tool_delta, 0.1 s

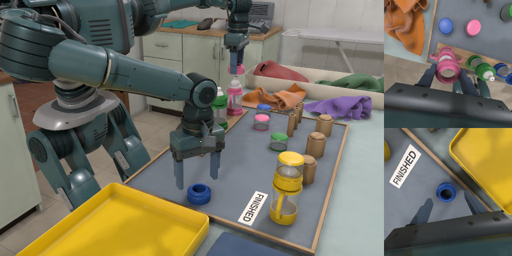R 10 425 621, 0 100 0, -89 0 -45, 76. L 152 307 1111, 0 100 -1, -43 -1 -90, 54. Base. Camera 1291, 0 43 90, 100 0 0

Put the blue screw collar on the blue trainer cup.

R500500500 L498497505501499498491 B500500500
